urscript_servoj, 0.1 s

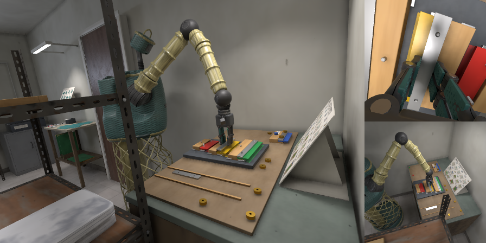R joints 135 -2 -28 116 45 -30 58, 616 -437 79, 0 0 -100, -88 47 0, 26. Torso joints 675. Camera 563 -1425 404, -17 97 -19, 98 15 -12
servoj([2.3483, -0.0319, -0.4871, 2.0331, 0.7877, -0.5207, 1.0132])
rq_move(195)
set_torso([0.675])

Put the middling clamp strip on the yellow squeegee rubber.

servoj([2.3466, -0.0300, -0.4850, 2.0334, 0.7891, -0.5169, 1.0116])
rq_move(255)
